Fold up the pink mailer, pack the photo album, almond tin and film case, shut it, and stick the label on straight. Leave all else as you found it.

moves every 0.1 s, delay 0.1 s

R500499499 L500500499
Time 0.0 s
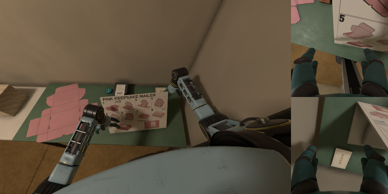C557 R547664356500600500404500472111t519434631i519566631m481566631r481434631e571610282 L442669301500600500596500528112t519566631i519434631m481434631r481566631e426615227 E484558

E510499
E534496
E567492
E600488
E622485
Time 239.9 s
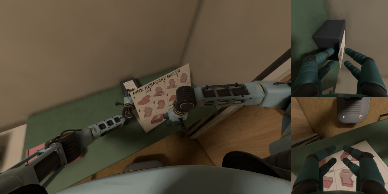C555 R537635305500600500401500486015t519484630i519516631m481516631r481484631e609558291 L474657369501521598500402521024t519520631i519480631m481480631r481520631e429605267 E492555

hold
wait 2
L499499500t500495500i500504500m500505500r500495500
hold
L499499500t500495500i500504500
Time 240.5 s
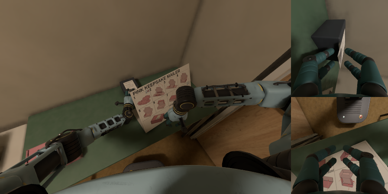C555 R537635305500600500401500486015t519484630i519516631m481516631r481484631e609558291 L474657370501521598500402521021t519518631i519481631m481481631r481519631e429605268 E492555

Lt500495500i500504500m500505500r500495500
Lt500495500i500504500m500505500r500495500
Lt500495500i500504500
Lt500495500i500504500m500505500r500495500
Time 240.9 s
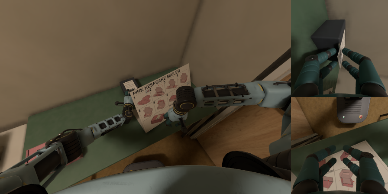C555 R537635305500600500401500486015t519484630i519516631m481516631r481484631e609558291 L474657370501521598500402521010t519512631i519486631m481487631r481513631e430605268 E492555

Lt500495500i500504500m500505500r500495500
Lt500495500i500504500m500505500
Lt500496500i500504500m500505500r500495500
L499497497t500500499i500504500m500504500r500496500
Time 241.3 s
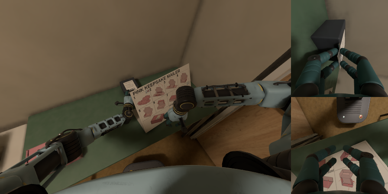C555 R537635305500600500401500486015t519484630i519516631m481516631r481484631e609558291 L474656370501521598500402521001t519507632i519490631m481492631r481508631e429605268 E492555

L499495496i500504500r500499500
L497489494i500502500m500501499r500500499
L494482491t500493498i500506497m500508496r500492496
L490475488t500488496i500513493m500516492r500485493
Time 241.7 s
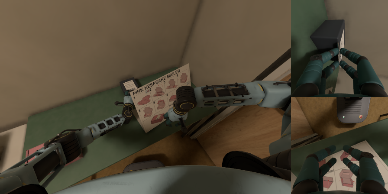C555 R537635305500600500401500486015t519484630i519516631m481516631r481484631e608558290 L474655369501522598500402522000t519508631i519492631m481492632r481507631e426605266 E492555

L486469486500500500500t500486494i500521489m500520489r500480490
L481468484i500519490m500520489
L477468482499500500500e461488490
L470471478499500500500
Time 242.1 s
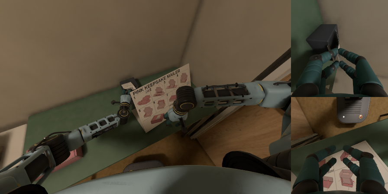C555 R537635305500600500401500486015t519484630i519516631m481516631r481484631e609558291 L469645365501522597500403522000t519503630i519492631m481494631r481505630e414602263 E492555

L465473474
L461475472499500500500
L463477472
L474484480
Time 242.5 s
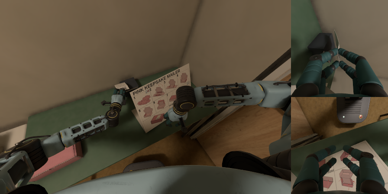C555 R537635305500600500401500486015t519484630i519516631m481516631r481484631e609558291 L458636356501524597500403524000t519503630i519492631m481494631r481505630e400596256 E492555

L486491489
hold
hold
hold
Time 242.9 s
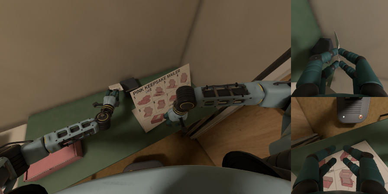C555 R537635305500600500401500486015t519484630i519516631m481516631r481484631e609558291 L453633353501525597500403525000t519503630i519492631m481494631r481505630e396594253 E492555

hold
B499502501
B496509506
B492520512
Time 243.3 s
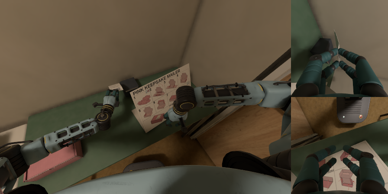C555 R537635305500600500401500486015t519484630i519516631m481516631r481484631e607558291 L453633352501524597500403524000t519503630i519492631m481494631r481505630e395594252 E492555

Li500517491r500482490 B488530518
B484540524
B480548529
B477555533
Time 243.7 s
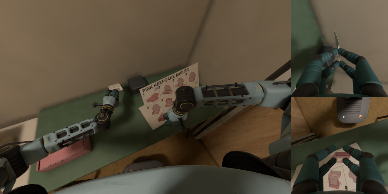C555 R536635304500600500401500486015t519484630i519516631m481516631r481484631e607558291 L452633352501524597500403524000t519503630i519491631m481494631r481505630e395594252 E492555

B475559536
B473562539
B472564540
B472564539
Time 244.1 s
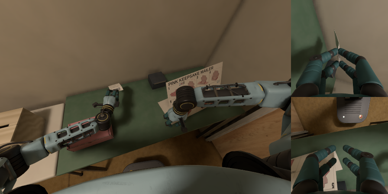C555 R537635305500600500401500486015t519484630i519516631m481516631r481484631e604558290 L453633352501524597500403524000t519503630i519491631m481494631r481505630e392594249 E492555

B474562538
B476558536
B478553532
B481545527
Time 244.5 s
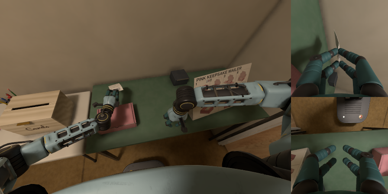C555 R537635305500600500401500486015t519484630i519516631m481516631r481484631e607558291 L453633353501524597500403524000t519503630i519491631m481494631r481505630e394594251 E492555

B484537523
B489527517
B493517510
hold
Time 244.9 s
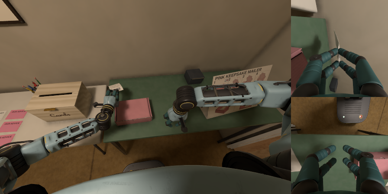C555 R538635305500600500401500486015t519484630i519516631m481516631r481484631e610558292 L454633353501524597500403524000t519503630i519491631m481494631r481505630e397595254 E492555

hold
hold
hold
Li500516492m500521488
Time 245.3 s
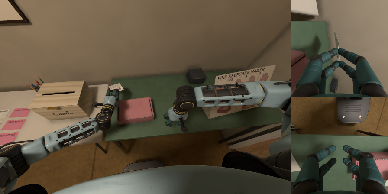C555 R537635305500600500401500486015t519484630i519516631m481516631r481484631e608558291 L453633352501524597500403524000t519503630i519491631m481494631r481505630e395594253 E492555

hold
hold
hold
hold
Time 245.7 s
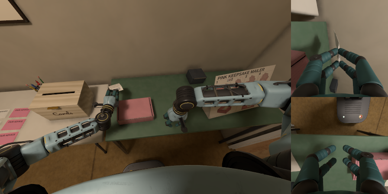C555 R537635305500600500401500486015t519484630i519516631m481516631r481484631e609558291 L453633353501524597500403524000t519503630i519491631m481494631r481505630e396594254 E492555

hold
hold
R499499500500499500500i500499500m500499500r500501500 L502499497
R497500507500492500500t500501500i500496499m500496499r500504499 L515499487500504499500
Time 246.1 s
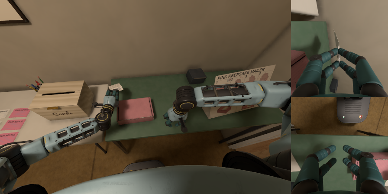C555 R537635305500600500401500486015t519484630i519516631m481516631r481484631e609558291 L453633352501524597500403524000t519503630i519491631m481494631r481505630e396594253 E492555

R494500516500484500500t500505499i500490497m500491497r500510497 L529500476499508499500
R492500522500478500500t500501500i500496499m500497499r500503499 L539500468499511498500
R491500524500476500500i500502501m500502501r500497501 L543501466499512498500
R491500524501476500500t500498501 L543501466499512498500
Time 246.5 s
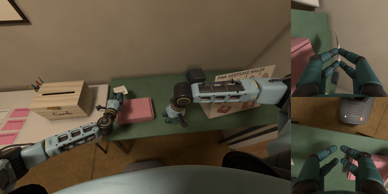C555 R535635311500600499406500465008t519486630i519510630m481511630r481489630e606558294 L464633344511525596501403525000t519503630i519491631m481494631r481505630e396596251 E492555

R491500524501476500500 L543502467499512498500
R491500524501476500500 L541503467499511498500
R490500524500476500500 L539504469499511498500
R491500525500476500500i500501500 L535506472499510498500
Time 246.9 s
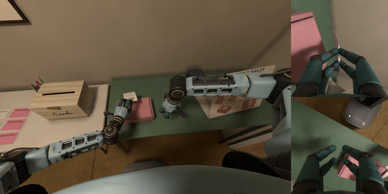C555 R532636320500600500420500440013t519485631i519514631m481515631r481485631e601558298 L479634333524526593502404527000t519503630i519491631m481494631r481505630e399599250 E492555

R490500525500476501500 L529506477499509498500
R491500525501476501500e484498511 L518505484
R491500524501476501500e484496511
R491500524501476500500 L503501496
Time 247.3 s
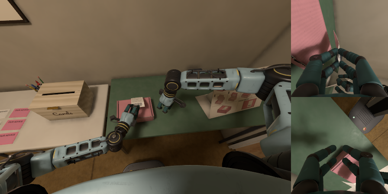C555 R528636329500600499440499420013t519485631i519515631m481515631r481485631e596557302 L486636327532527591502404527000t519503630i519491631m481494631r481505630e401601249 E492555

R491500524501476500500
R491500524501476500500 Li500515493r500481489
R491500524501476500500
R491500524501476500500
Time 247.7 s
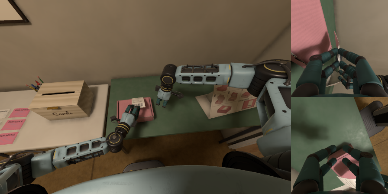C555 R526636337500600499464500407013t519485631i519515631m481515631r481485631e591557305 L487636327532527591502404527000t519503630i519491631m481494631r481505630e401601249 E492555

R490500524501476500500
R491500524501476500500
R491500524501476500500
R491500524500476501500
